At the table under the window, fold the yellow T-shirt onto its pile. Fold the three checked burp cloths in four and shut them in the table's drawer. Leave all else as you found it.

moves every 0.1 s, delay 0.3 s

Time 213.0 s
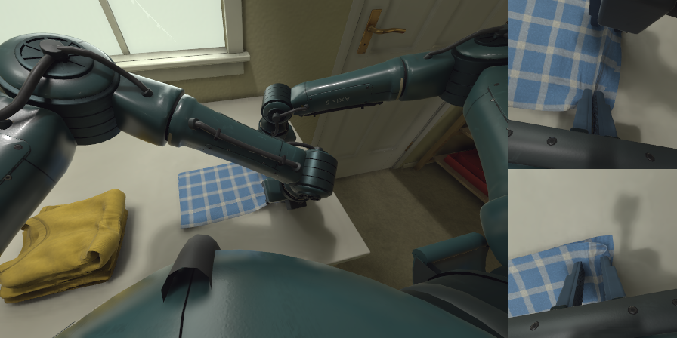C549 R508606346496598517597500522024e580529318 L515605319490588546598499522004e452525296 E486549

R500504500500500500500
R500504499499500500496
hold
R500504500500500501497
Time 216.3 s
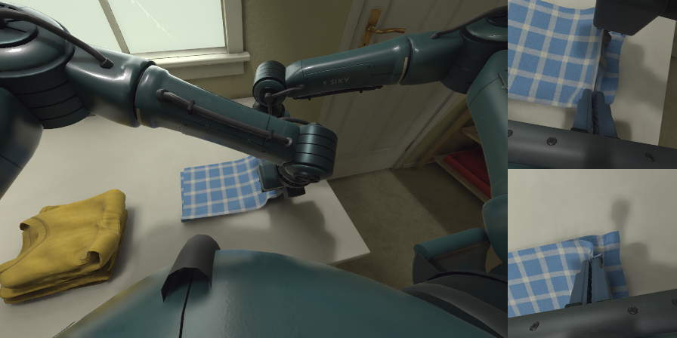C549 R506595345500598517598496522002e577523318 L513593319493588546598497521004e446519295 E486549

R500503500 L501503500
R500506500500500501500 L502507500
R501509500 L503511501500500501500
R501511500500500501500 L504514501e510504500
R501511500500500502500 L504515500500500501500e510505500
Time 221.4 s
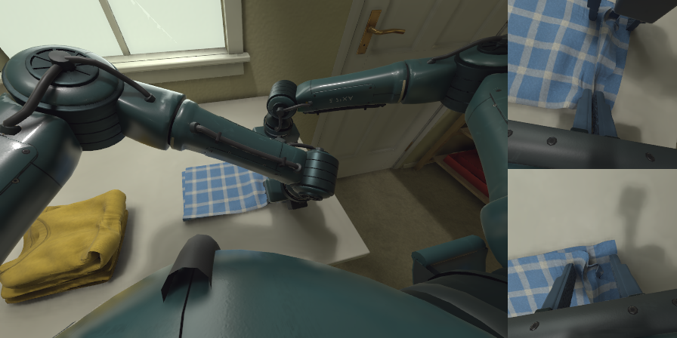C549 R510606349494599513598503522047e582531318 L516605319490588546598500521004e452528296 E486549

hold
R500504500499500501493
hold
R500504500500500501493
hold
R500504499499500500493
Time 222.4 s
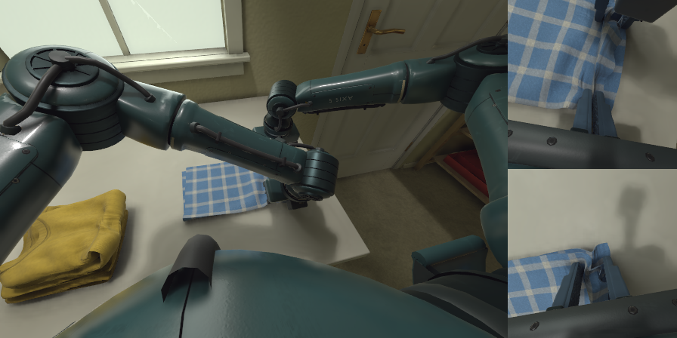C549 R510606349495599513598502522028e582531318 L516605319490588546598500521004e452528296 E486549

hold
R500504500499500500494
hold
R501505500500500500497
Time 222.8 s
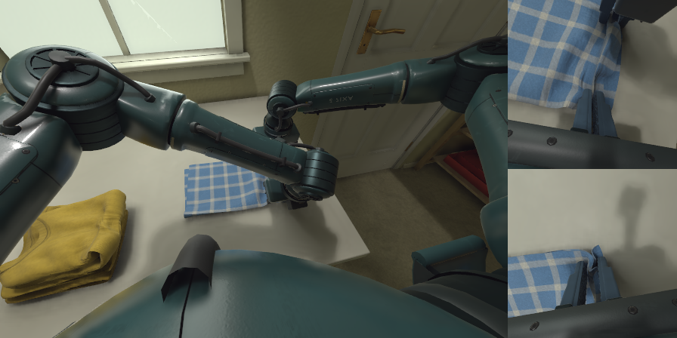C549 R510606349494599513598503522014e582531318 L516605319490588546598500521004e452528296 E486549

hold
R501504499
hold
R500504500499500500497
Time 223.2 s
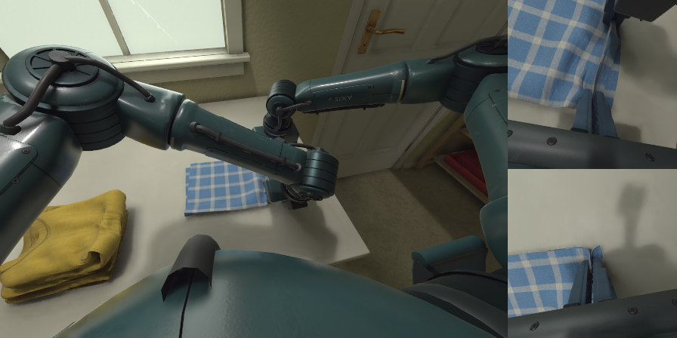C549 R510606349494599513597503522004e582531318 L516605319490588546598500521004e452528296 E486549

R499504499
R498504499500500500500
R497505499
R497504499
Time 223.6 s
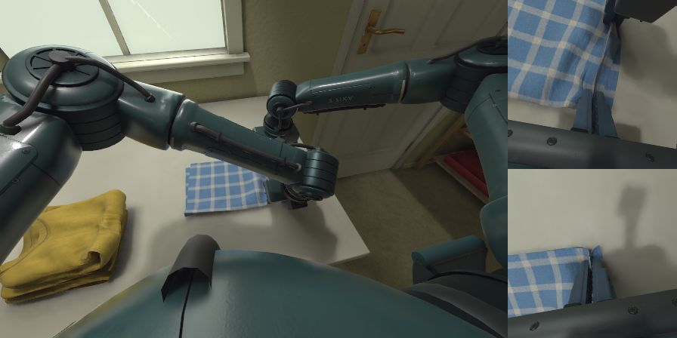C549 R510606349494599513597503522004e582531318 L516605319490588546598500521004e452528296 E486549

R497504498
R497504498
R497504499
R498504499
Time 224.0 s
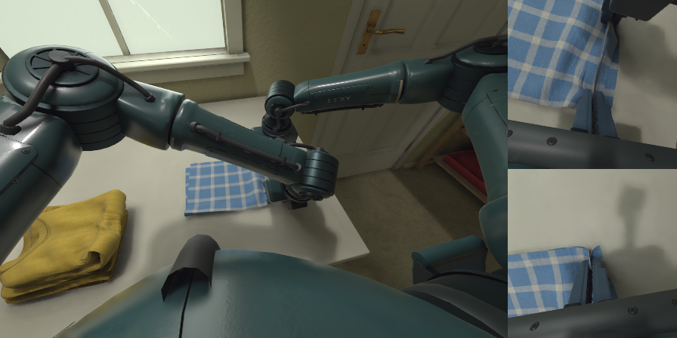C549 R509606349494599513597503522004e581531318 L516605319490588546598500521004e452528296 E486549

hold
R499505499
hold
R500504499
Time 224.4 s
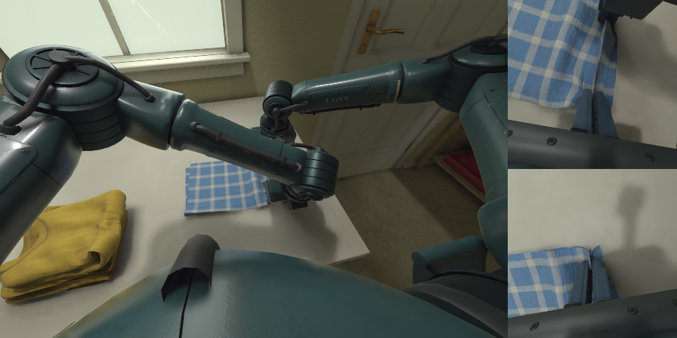C549 R508606349494599513597503522004e580531318 L516605319490588546598500521004e452528296 E486549

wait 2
R500498499500500499500 L500493500
R500491499500500498500 L499486500500500499500
R498482500501501497500 L497478501500500498500
R496476501502501496500 L495474501500500498500
R495476500502501496500 L493473500501501497500e486482497
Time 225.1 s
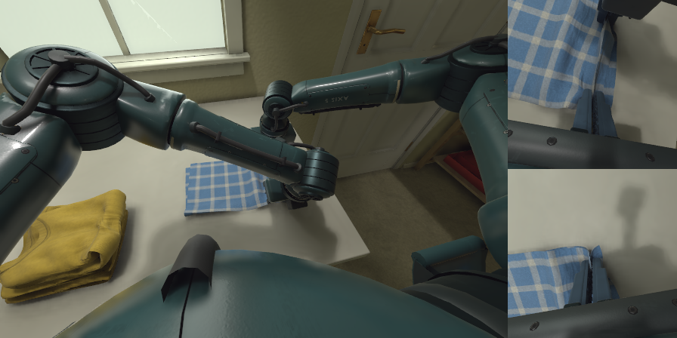C549 R508606348494599513597503522004e580531318 L516604319490588546598500521004e452527296 E486549

R493478500502501495500 L491474500501501497500
R489480498502501495500 L487475499501501496500
R485481498503501494500 L482477498501502495500
R482485497503501494500 L478482497501502495500
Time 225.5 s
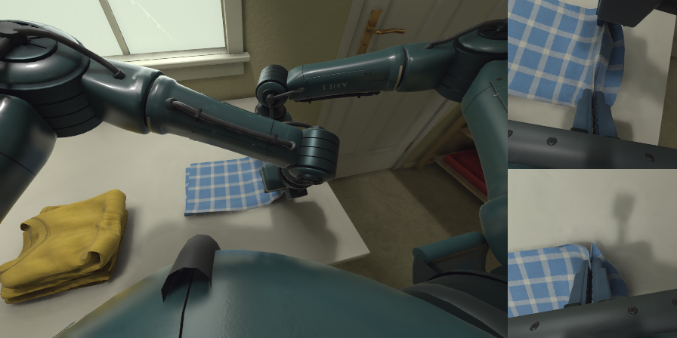C549 R506597348499599515598497521004e578526318 L514594319493588547598496521004e446521296 E486549

R480489497502502494500 L477486497501502495500
R478492497502502494500 L476491498502502494500
R476494497503501493500 L475495497502503493500
R475495497504501493500 L473498496502503493500e460502489
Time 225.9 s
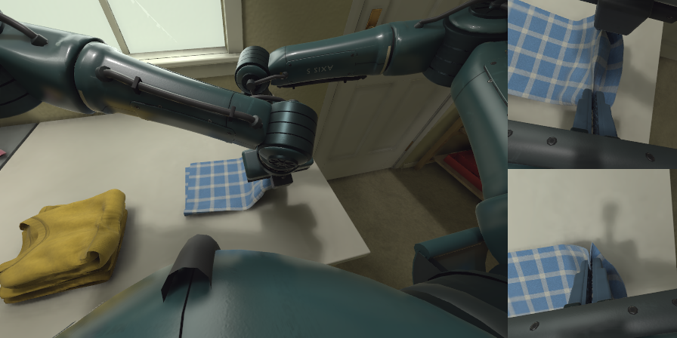C549 R500589347507598519597489520004e569521320 L507584319501588548598489518004e434516294 E486549

R475497497503502493500 L472499496502502494500e460500486
R476499497503502493500 L473500496501502494500
R477502496503501494500 L474502496501502495500
R478506497503501494500 L474507496502502495500
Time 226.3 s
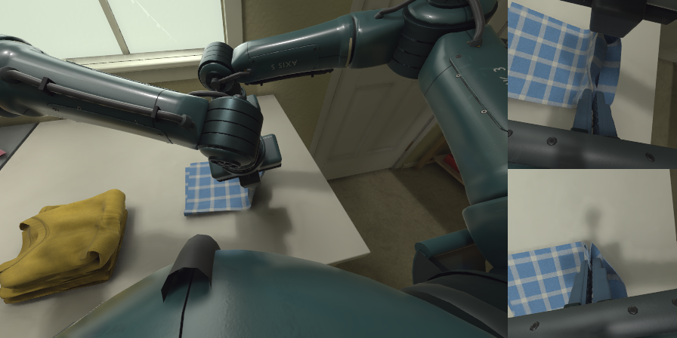C549 R491586346517596522596479517004e554519321 L496581317511586550597480514004e417516291 E486549

R479509497502501494500 L475511496502502495500
R480512497502501494500 L475514496501502495500
R481513497503501495500 L477515496501502495500
R482514497503501495500 L478517496502502495500
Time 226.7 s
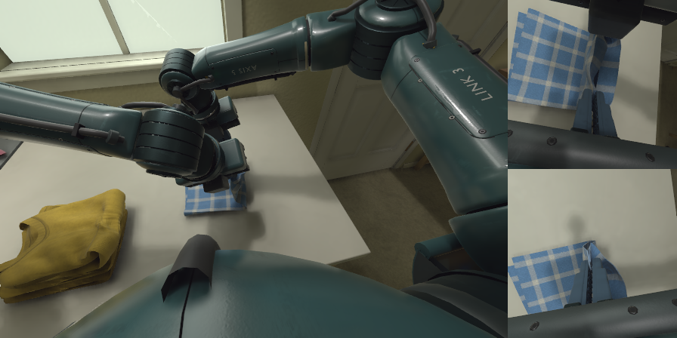C549 R479587344528593526594468513004e535520320 L483582315521583552595470510004e397520282 E486549

R483514498502501495500 L479518497502502495500e472517477
R484515498502501495500 L481520497502502495500e477516478
R485515498502501495500 L483521497502502496500
R487516498502501495500 L486521497501502496500
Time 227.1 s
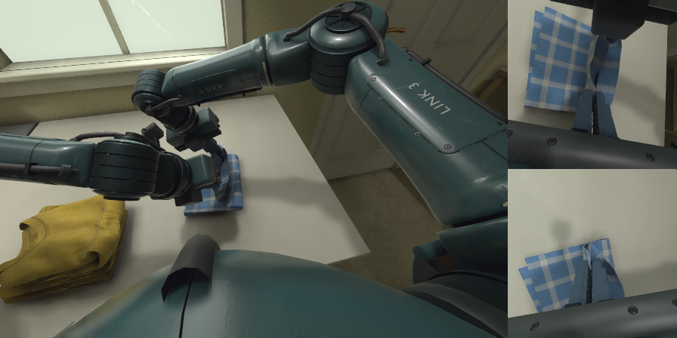C549 R472592343534590528592462511004e526524318 L475588314528580553593464506004e387526275 E486549

R490515498502501496500 L490519498501502497500
R494513499501501497500 L493515499501501498497
R497510499 L496511499500500498500
R498506500 L498506499500500499500
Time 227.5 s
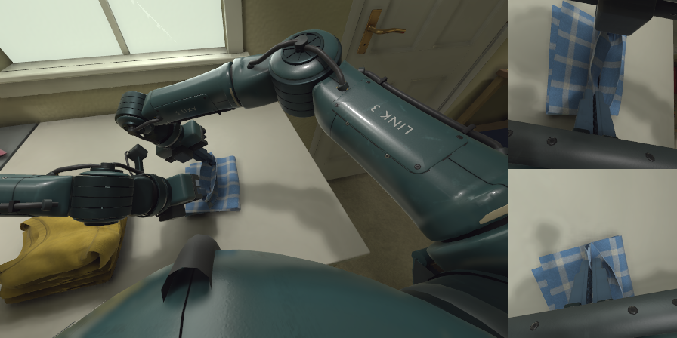C549 R465600342542586529588454508004e513531313 L467598313535577554590457502002e377536265 E486549

hold
hold
hold
hold
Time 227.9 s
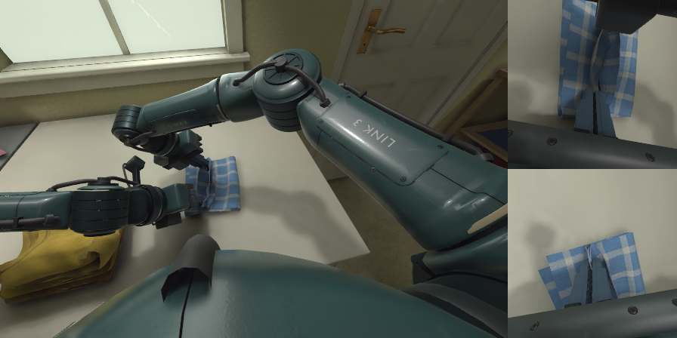C549 R464603342544585529588452507004e511534312 L465602313537575554589455501002e376538263 E486549

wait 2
R503495500 L505493501
R505490501 L509486502500500501500
R506487501500500502500 L512482503499499502500
R506487501 L513482503499499503500
R505490501499499503500 L512485503e512484514
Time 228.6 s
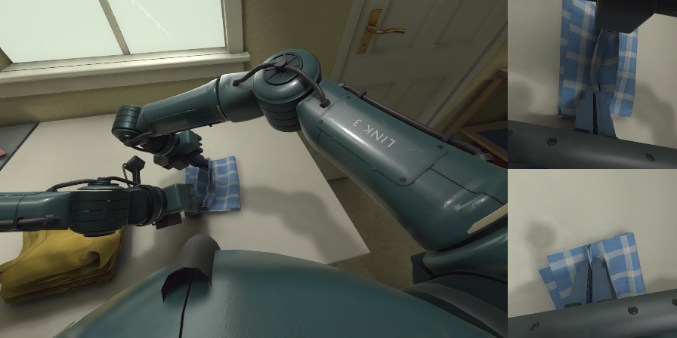C549 R464603342544585530588452507004e511533312 L466601313537575554589455501002e377538264 E486549

R504493501 L509489502500499502500
R502496500500500502500
R500499499 L501500501499500501500
R498504500500500499500 L499507500
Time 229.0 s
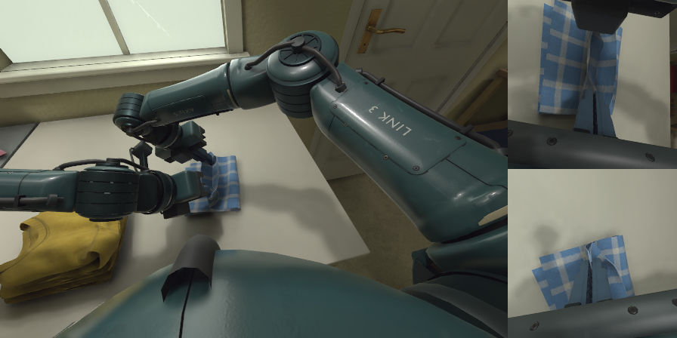C549 R467597342541586530589455508004e516529314 L471594314534577554591458502002e381532270 E486549

R497508500500500498500 L498512500500501499500
R495511499 L495517499501501498500
R495511499501500499500 L494518499
R496510500 L495516499501500499500
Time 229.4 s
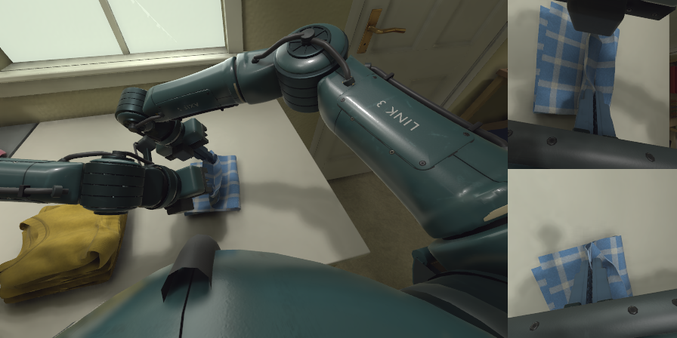C549 R467597342539587530590457508004e517528315 L472593314532578553592460503002e383530272 E486549

R497508500500500499500 L496512499
R498505500 L497507499
hold
R500500500
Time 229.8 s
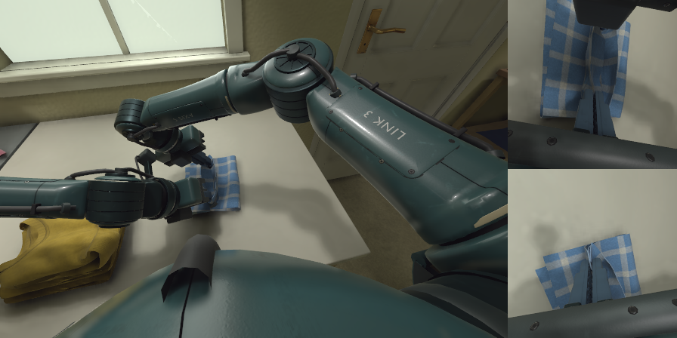C549 R465601342541586530589455508004e514531313 L470600314534577554591458502002e381536270 E486549

hold
R500500500500500500512 L500500500499500500514
R499501500500500503500 L500500500499499503500
R499501500499500506500 L499501500498498506500
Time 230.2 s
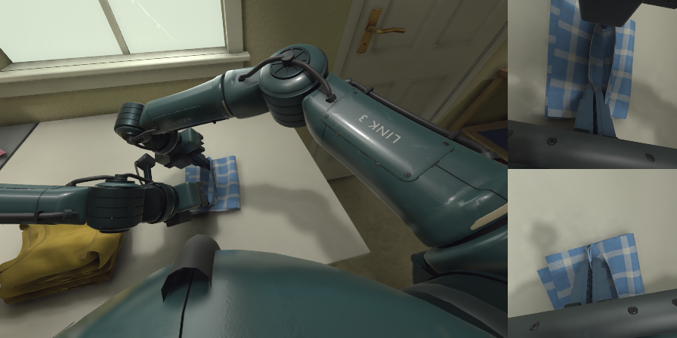C549 R464602342541586530589455508004e513533313 L469602314534577554591458502002e380538269 E486549

R499501500498499508500 L499501500498498507500e510490512
R498501500498499508500 L499500500498498507500
R499501499498499508500 L498500500498498508500
R499501499498499507500 L498501500498499507500
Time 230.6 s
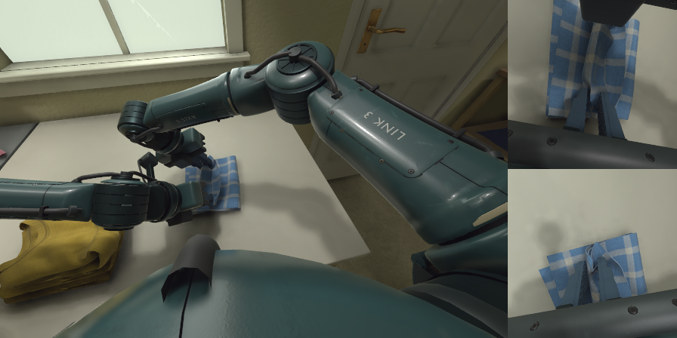C549 R464603342536589529591460509016e515532314 L469602313529580553593463505016e382537271 E486549

R499500500499500505500e506496503 L500500500498499505500
L500500500
R500500500500500500500 L500500500500500500500
hold
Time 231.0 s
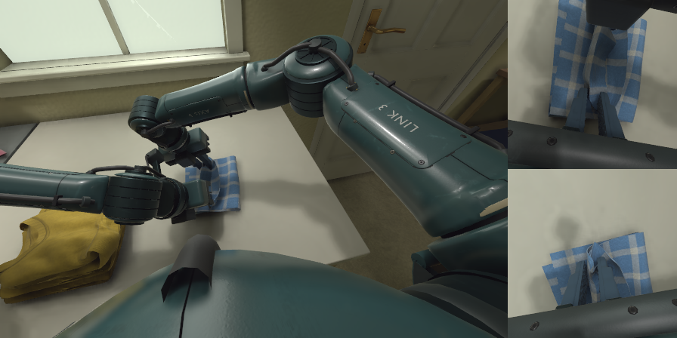C549 R464603342526593527595470511016e521531317 L468602314520583551596473507016e387533276 E486549

hold
hold
R498501499499500502500 L498501500499499503500
R497502499498499505500 L496502500499498505500
R495502499498499509500 L494503499498498508500
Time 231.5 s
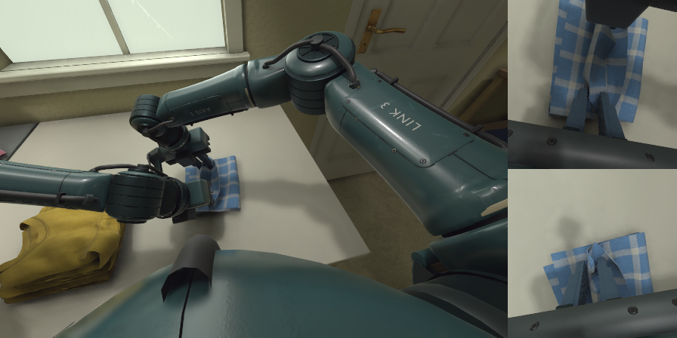C549 R464603342525593527595471511016e521530317 L469602313519584551596474508016e388533277 E486549

R492502498497499511500 L491503498498498510500
R489502497497499511500 L489502498498498511500
R487502497497499511500 L488502498497497511500
R485501497498499509500 L486501497497498509500e508489504
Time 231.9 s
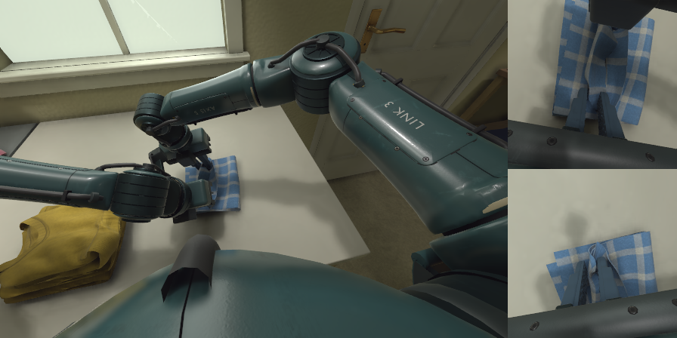C549 R462604342519595526597478512016e524530318 L467603313512586550597480510016e390532278 E486549

R483501497498499507500 L484500497498498507500e500491499
R480501496499499505500 L482500496499499505500e496495495
R479500495499499505500 L481500496499499505500
R481496496499500504500 L482497497
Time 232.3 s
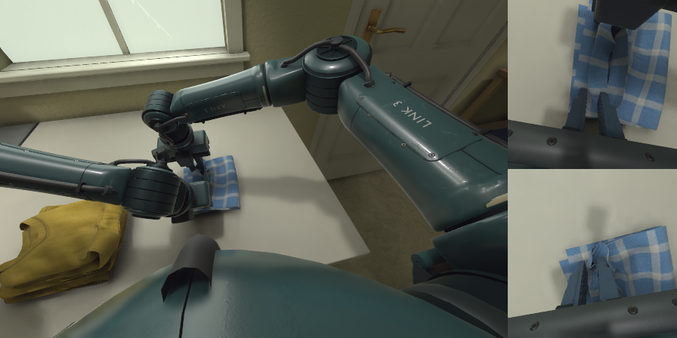C549 R457604340504597522599493514016e528532319 L462604312497588547599495514016e394528281 E486549

R484492497 L485494497499499502500
R489488498500500501500 L489489497
R493485498 L493484498
R497482500 L496483498
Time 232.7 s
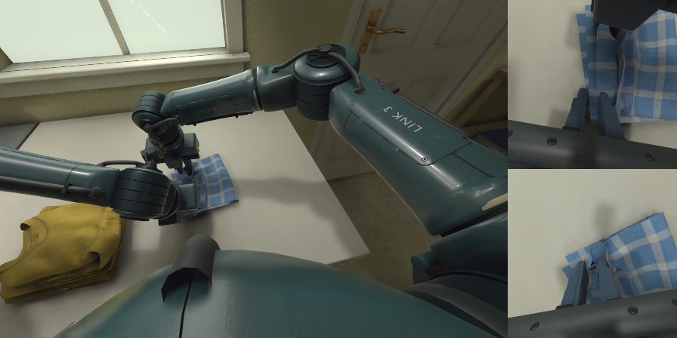C549 R449604339496598520599500515016e524534318 L454604311491588546599502515016e390526278 E486549

R498482500 L498483499
R499484500 L500485499
R499485500 L500486498
R500488500 L500489498e500490496
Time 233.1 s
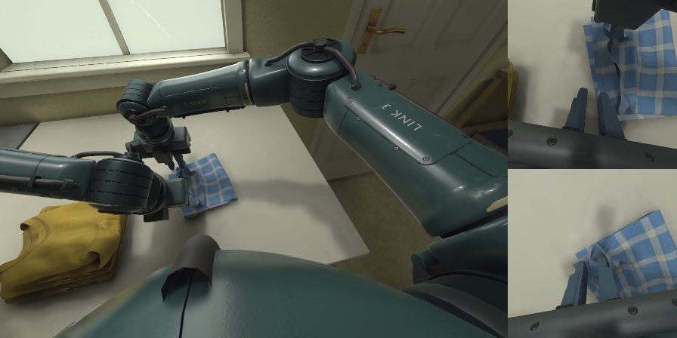C549 R445598338495598520599501515016e521531317 L451598310490589545599503516016e387523274 E486549

R500492500 L500492499
R500496500 L501496500
hold
hold
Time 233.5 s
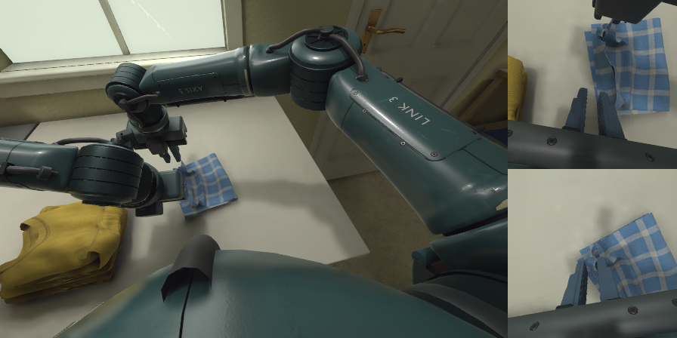C549 R445592338496598520599501515016e522528317 L451592309490588546599503516016e386519272 E486549

R500500500
R501500500500500500540 L500500500500501500540
R505499501499503501540 L500499501499504500540
R510497502497506503540 L499498503498507501540
R516496502496509505540 L499497505497511501540
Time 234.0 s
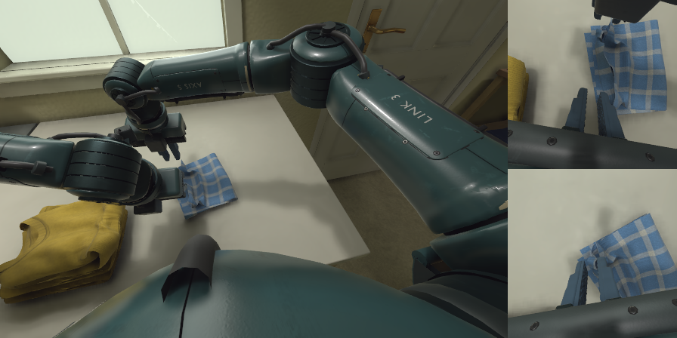C549 R445591338496598520599501515016e522527317 L451591309490588545599503516016e387518272 E486549

R520496502495512506540 L500498505496514501540
R521496502494513506540 L501498505495515501540
R520497502494513506540 L501498506494516501540
R519498501494513506535 L501498506495516501532
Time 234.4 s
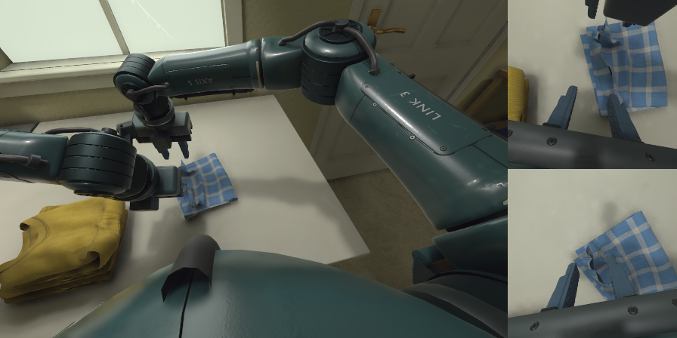C549 R449590338493598517600506507043e527527319 L451590310493590544600504506046e385517270 E486549

R517498501494513506500 L501498506495516501500
R516498500494513506500 L501499506495516502500
R515499500495513506500 L502500506495516501500e501497500
R513499499494513505500 L502500506495515501500
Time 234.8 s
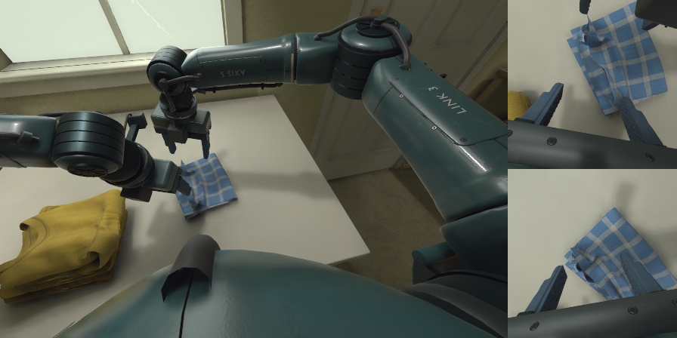C549 R457588339487598511598515487079e539527322 L451589313501593537598506483082e383517267 E486549

R511500498493513505500 L502500506496515501500
R510500498492513504500 L503501507498514500500
R510501497492513503500 L505501509500514499500
R510502496491513503500 L506501510501513498500
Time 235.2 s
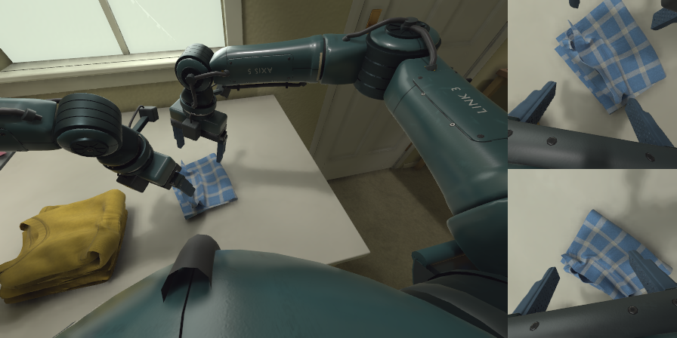C549 R464588339480598506592521467096e549528323 L452589315507595529592505460096e383517267 E486549

R510503495491513503500 L507502510501513498500
R509503495490513503500 L509502511501513497500
R508503495490513503500 L510502511501513497500
R508504495490513503500 L510504512501513498500
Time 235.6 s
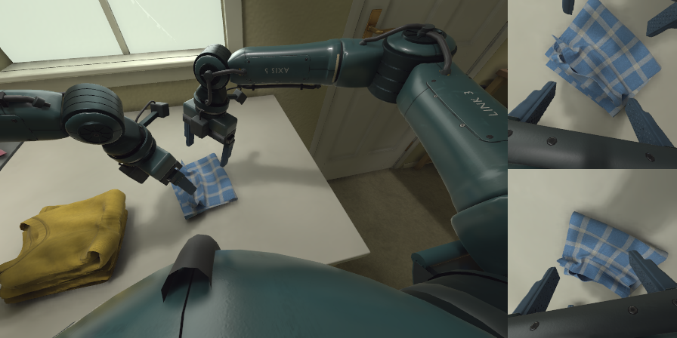C549 R468588338475597499583521448096e556530323 L454589319514596526582504442096e383519268 E486549

R508505496491513502500 L510504511501513498500
R507506496491513502500 L511505510501513498500
R506507496491514503500 L510505510501513498500
R505507496490514503500 L510506509501513498500e506507508
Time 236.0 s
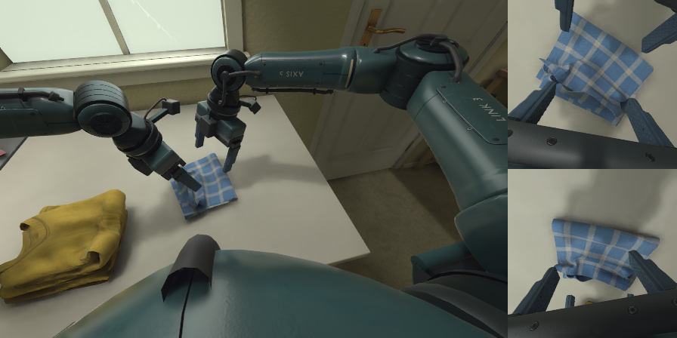C549 R472589336469595491570516430096e562533323 L458590323522595523569502428096e384522271 E486549

R503507496490513503500 L509507507501513498500e506505507
R502509497491512503500e508506498 L508508505501512498500e503508505
R500511498492511503500 L507509504501511498500e503511505
R499516499495507501500 L505515502500507498500e503512505
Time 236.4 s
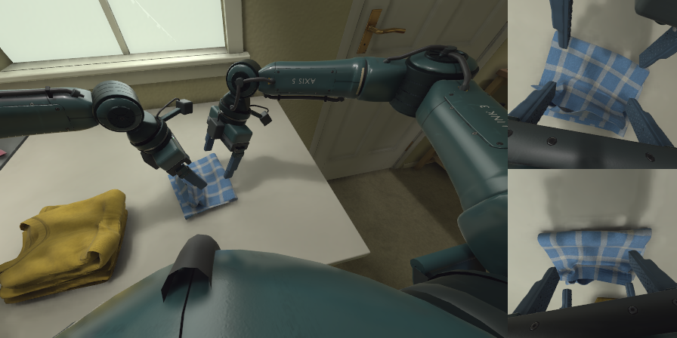C549 R474592334463592485554508416096e567536322 L462593328529594520554501416096e386525274 E486549

R499521499 L503521501e504510505
R498520499 L502520500500500500500e503509504
R499516499 L501515501
R499508500 L500508500
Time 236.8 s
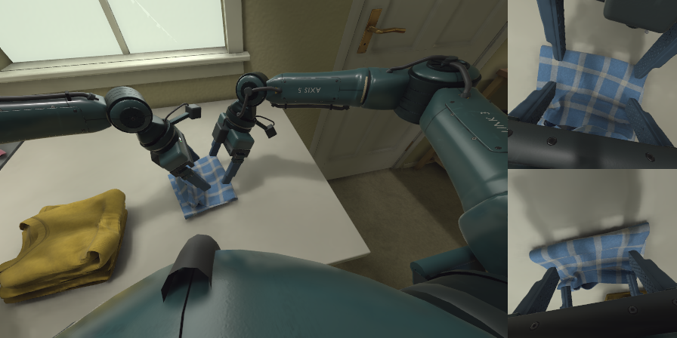C549 R474598333457588481540499408096e569541322 L465598329534593515540500408096e388530277 E486549

L500503500
hold
hold
R499501499 L500500500
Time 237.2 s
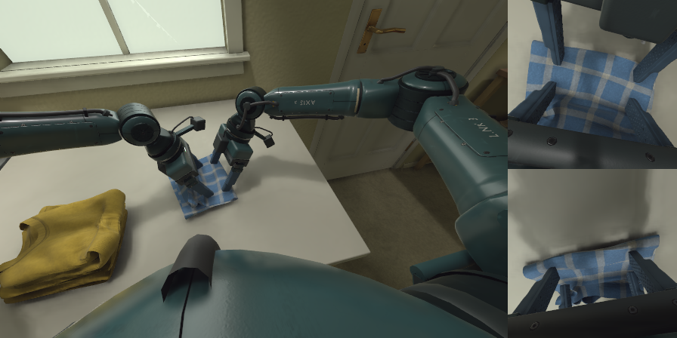C549 R474603333457588481540499408096e569543322 L466603329534593515540500408096e389532278 E486549

R499502499
R499503499
R498504499
R498505499
R498505499
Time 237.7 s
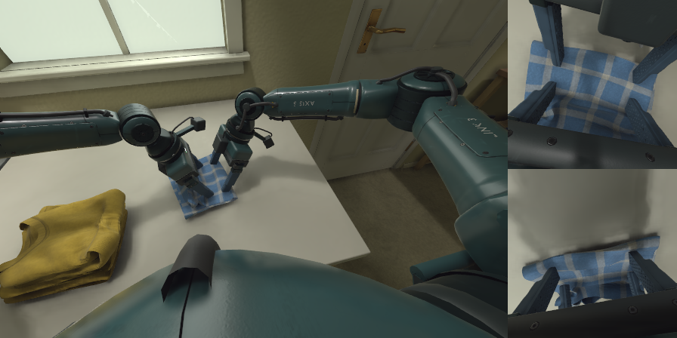C549 R473604333457588481540499408096e569543322 L466603329534593515540500408096e389532278 E486549

hold
hold
hold
hold
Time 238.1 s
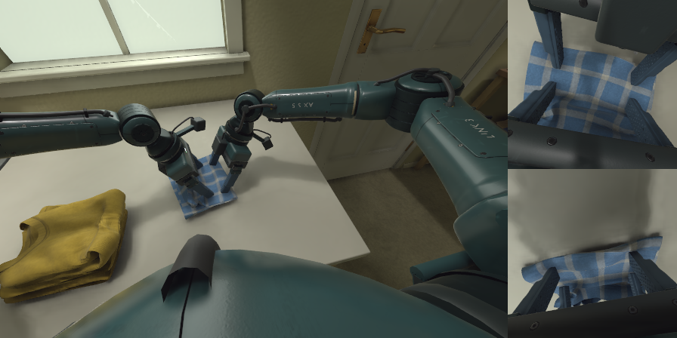C549 R473605333457588481540500408096e568543322 L466603329534593515540500408096e389532278 E486549

hold
L500501501
L500502501
hold
L501502500
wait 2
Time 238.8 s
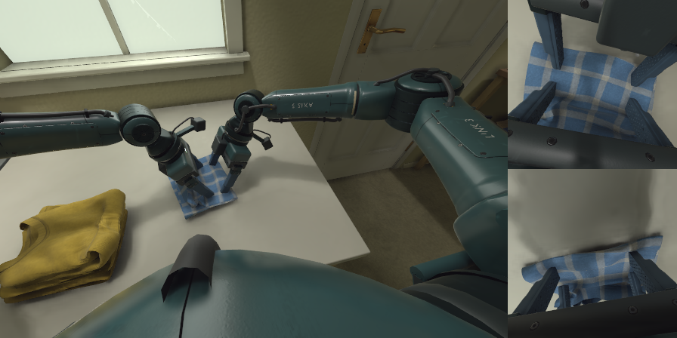C549 R473605333457588481540500408096e568543322 L466604330534593515540500408096e389533278 E486549

L500501501
hold
L500501500
hold
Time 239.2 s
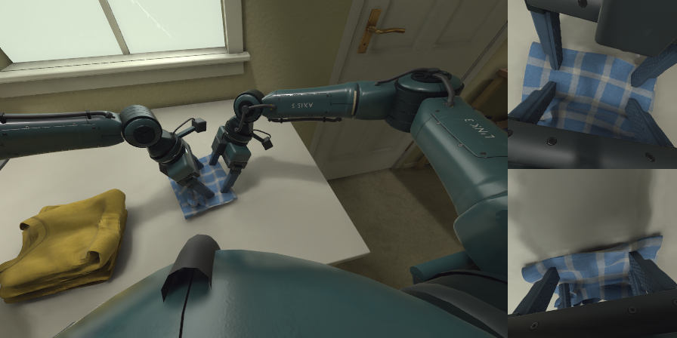C549 R473605333457588481540500408096e568543322 L466604330534593515540500408096e389533278 E486549

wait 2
L496501499499500501500
L492501498499500502500
L488501496498500503500
L486501494498500504500
L484501493497500506500
